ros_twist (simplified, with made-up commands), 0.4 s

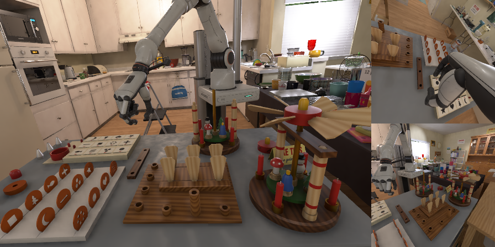R 437 -514 133, -1 8 -100, 66 -75 -7, 24, tips 23 33 157, 24 96 156, 9 62 104, -14 57 93, -30 55 84. Base. Camera 1154 -481 371, -92 19 -35, 23 97 -8

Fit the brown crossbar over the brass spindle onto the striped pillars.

twist: {linear: {x: 0.050, y: -0.015, z: 0.027}, angular: {x: 0.00, y: -0.07, z: -0.54}}
gripper: {position: 0.022}
thumb: {thumb_x: -0.001, thumb_y: 0.004, thumb_z: -0.001}
index: {index_x: 0.000, index_y: 0.000, index_z: 0.000}
middle: {middle_x: 0.000, middle_y: 0.000, middle_z: 0.005}
ring: {ring_x: 0.000, ring_y: 0.000, ring_z: 0.000}
little: {little_x: 0.000, little_y: 0.000, little_z: 0.000}
cmd_vel: {linear: {x: 0.000, y: 0.000}, angular: {z: 0.000}}
